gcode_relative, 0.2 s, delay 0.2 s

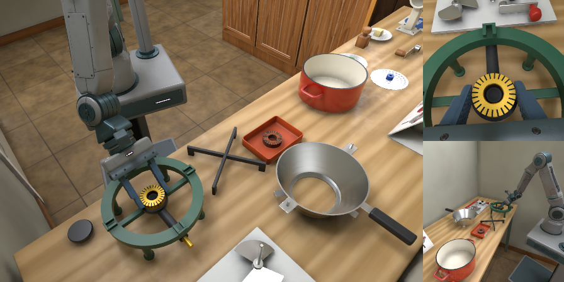R 570 1 85, 66 21 -72, 31 -95 0, 55. Camera 970 4 657, -64 24 -73, 39 92 -4

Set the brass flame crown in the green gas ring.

G91 G1 X0.0 Y0.0 Z0.0 A0.0 B0.0 C0.0 S78.2
